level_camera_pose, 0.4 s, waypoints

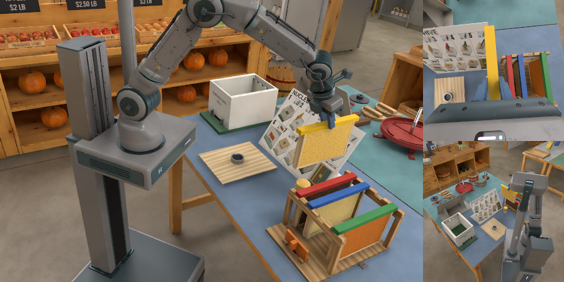R 404 548 990, 37 91 20, 46 0 -89, 24. Base. Camera 1668, 3 54 84, 100 -5 0
R601637497537591520546500411024 B500500500

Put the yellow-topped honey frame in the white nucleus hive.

R587636534537591520546501411000
